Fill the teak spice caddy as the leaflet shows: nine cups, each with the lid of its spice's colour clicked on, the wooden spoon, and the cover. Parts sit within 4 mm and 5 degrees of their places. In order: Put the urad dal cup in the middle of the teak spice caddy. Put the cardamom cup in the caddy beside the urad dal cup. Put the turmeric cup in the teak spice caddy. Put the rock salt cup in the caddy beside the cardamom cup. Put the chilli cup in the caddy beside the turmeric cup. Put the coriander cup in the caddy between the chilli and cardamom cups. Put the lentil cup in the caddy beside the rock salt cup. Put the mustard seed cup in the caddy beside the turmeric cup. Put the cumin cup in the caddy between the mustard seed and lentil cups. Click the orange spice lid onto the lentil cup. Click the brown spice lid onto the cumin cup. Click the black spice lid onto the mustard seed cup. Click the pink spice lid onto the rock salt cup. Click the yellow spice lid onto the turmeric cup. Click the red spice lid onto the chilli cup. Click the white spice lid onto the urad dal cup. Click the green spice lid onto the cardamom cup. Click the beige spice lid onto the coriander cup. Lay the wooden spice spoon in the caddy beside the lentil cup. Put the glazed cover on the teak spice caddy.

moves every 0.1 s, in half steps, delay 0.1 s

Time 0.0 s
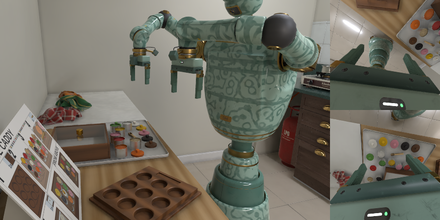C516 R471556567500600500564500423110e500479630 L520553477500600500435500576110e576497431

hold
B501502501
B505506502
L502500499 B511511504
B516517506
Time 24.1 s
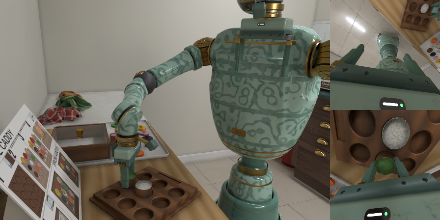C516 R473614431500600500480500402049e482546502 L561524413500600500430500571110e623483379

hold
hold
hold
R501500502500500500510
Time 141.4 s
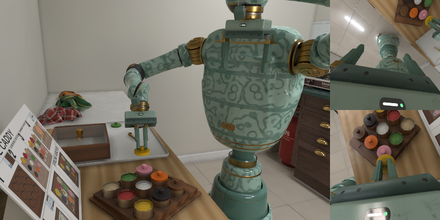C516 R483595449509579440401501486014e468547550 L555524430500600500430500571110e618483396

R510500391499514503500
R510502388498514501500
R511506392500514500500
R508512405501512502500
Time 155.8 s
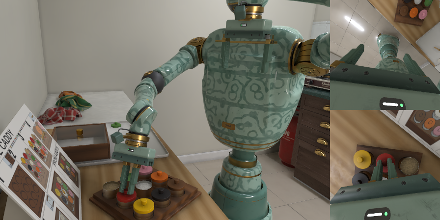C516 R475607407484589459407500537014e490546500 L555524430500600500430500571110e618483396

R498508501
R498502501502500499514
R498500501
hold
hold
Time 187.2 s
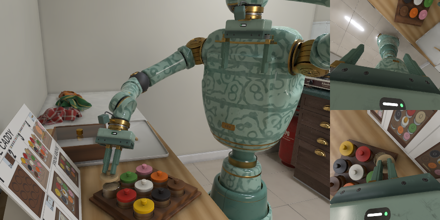C516 R460601423487580441402500521014e474550527 L555524430500600500430500571110e618483396

hold
R507500487
R514504475
R516510471
R510518481
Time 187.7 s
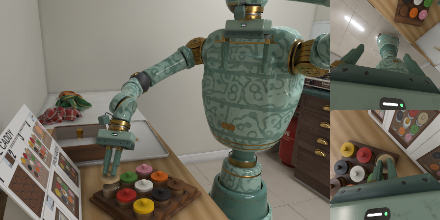C516 R461602420488580441402500521014e476551523 L555524430500600500430500571110e618483396

R506520490
R504518498
R501516502
R501514502
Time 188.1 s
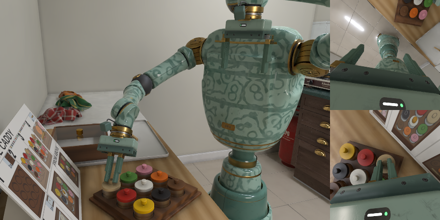C516 R462605417487580441402500521014e477552521 L555524430500600500430500571110e618483396

R501516502
R501520502
hold
hold
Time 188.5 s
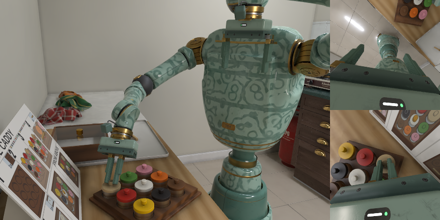C516 R462606418487579440402500521014e478553521 L555524430500600500430500571110e618483396

R498508501
R498502501504500498514
R498500501
hold
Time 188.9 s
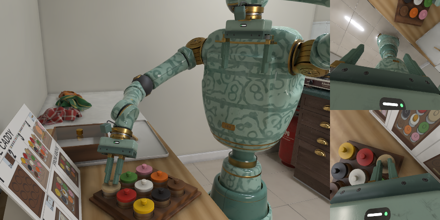C516 R462606418488580441402500521028e478553521 L555524430500600500430500571110e618483396

hold
R501494502
R501478502
R500460504
R499450528504506500500
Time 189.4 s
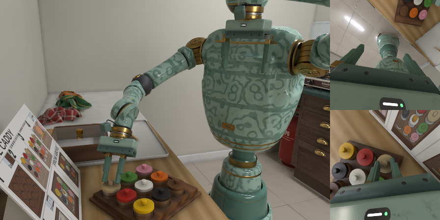C516 R462603418488580441402500521028e476550522 L555524430500600500430500571110e618483396

R499450557510514497500
R499466587514518497500
R500484606517520493540
R500498618517522493540
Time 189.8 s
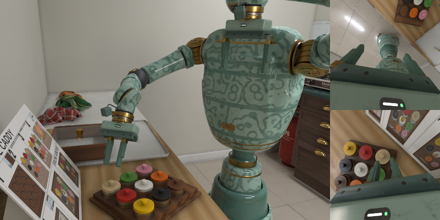C516 R462595428484583447404500528028e471546529 L555524430500600500430500571110e618483396

R499502621517522493540
R501504620519520492540
R501504620518520491527
R503502621517522489500
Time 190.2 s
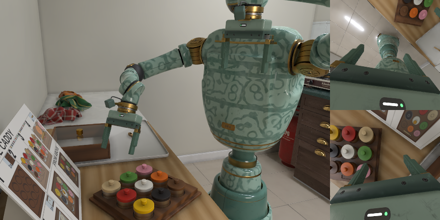C516 R462595452481589459409500542109e466543546 L555524430500600500430500571110e618483396

R503502621515522490500
R501502622515522490500
R501504622517522489500
R503502621517522489500
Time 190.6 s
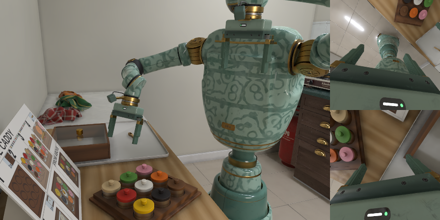C516 R462595480482595473418501557110e466537568 L555524430500600500430500571110e618483396

R505502620515520490500
R504502622514522488500
R503502621513522486500
R504508618513522486500
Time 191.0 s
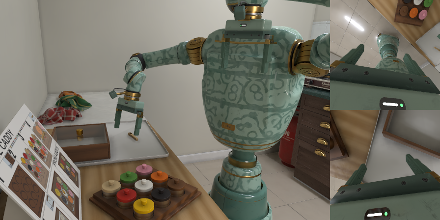C516 R463596505486598485428500569110e471531586 L555524430500600500430500571110e618483396

R504516618513520486500
R506532613513520486500
R505546604512520484500
R504556584510520485500
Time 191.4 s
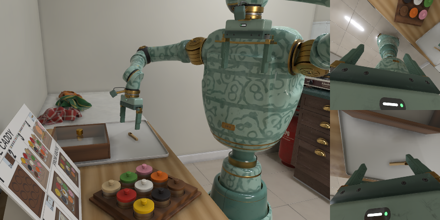C516 R463599525493600494437501578110e476525598 L555524430500600500430500571110e618483396

R503556562508516489500
R505548543505510493500
R502532529504506495500
R501516515
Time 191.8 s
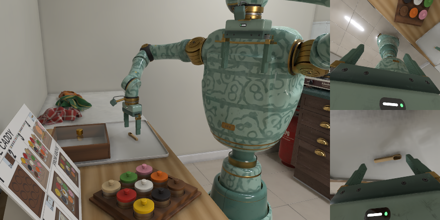C516 R464610539501600499447501585110e479523602 L555524430500600500430500571110e618483396

hold
hold
hold
hold
R504512498499500503500
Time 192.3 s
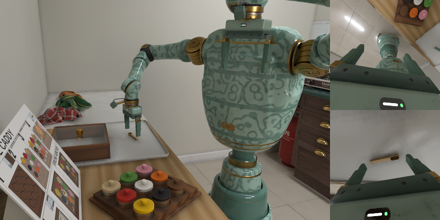C516 R464612541502600501448501585110e479523602 L555524430500600500430500571110e618483396

R506524499498502505500
R506526499
R503522501
R500514500
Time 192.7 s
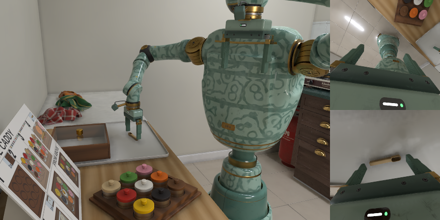C516 R465616541500600500449500586110e479525601 L555524430500600500430500571110e618483396

R500508500
hold
hold
R503498501500500500460
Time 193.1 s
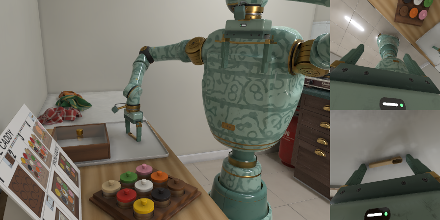C516 R465619541500600500449500586110e479526601 L555524430500600500430500571110e618483396

R501498502500500500460
R500500500500500500460
R500500500500500500490
R502496499500500500490
R500478500500500500490
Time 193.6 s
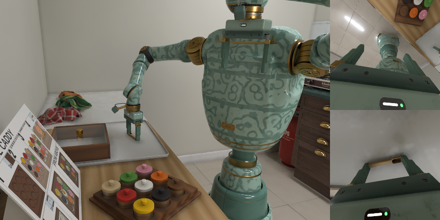C516 R465618541500600500449500586089e479526601 L555524430500600500430500571110e618483396

R503458496
R510448476500496500500
R522450448500494500500
R534464419500492500500
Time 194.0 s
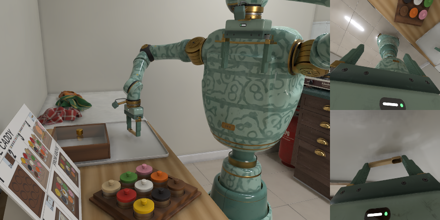C516 R466610538499600500447500585089e478524600 L555524430500600500430500571110e618483396

R541482399500490500500e461548432
R544494391500490500500e457554412
R545498392500490500500
R546500391498490501500
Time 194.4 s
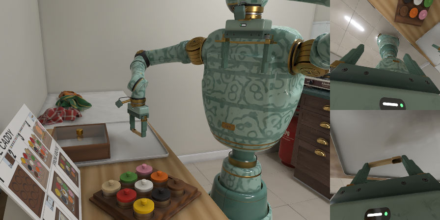C516 R473607520500600500442500582089e472532589 L555524430500600500430500571110e618483396

R546498391498490501500
R546498391500490500500
R545498390500492500500
R548500390497492499500
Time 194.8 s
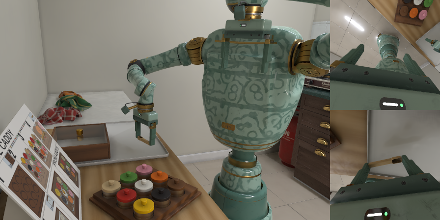C516 R484607494500600501436499577089e467543560 L555524430500600500430500571110e618483396

R546498391497490499500
R546498391498490501500
R546498391498490501500
R546500391498490501500
